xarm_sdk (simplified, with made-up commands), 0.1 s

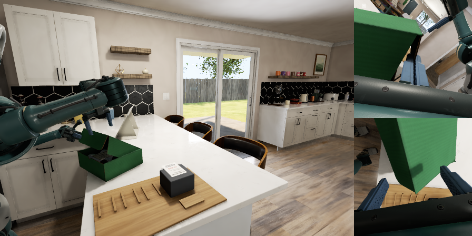R 420 -68 256, 19 -1 -98, 98 2 19, 100. L 395 113 182, 0 -100 0, -85 0 52, 2. Base. Camera -3 -851 466, 79 58 -20, 59 -81 -1
right.set_servo_cartesian([419.9, -68.5, 255.9, 169.0, 1.0, 90.8])
right.set_gripper_position(772)
left.set_servo_cartesian([394.6, 112.9, 182.0, 89.9, -58.8, -0.1])
left.set_gripper_position(16)
base.move(0.0, 0.0, 0.0)

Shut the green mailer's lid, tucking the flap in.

right.set_servo_cartesian([420.8, -64.4, 250.2, 169.3, 0.8, 90.6])
left.set_servo_cartesian([396.2, 113.7, 181.7, 89.5, -58.7, 0.3])
left.set_gripper_position(23)
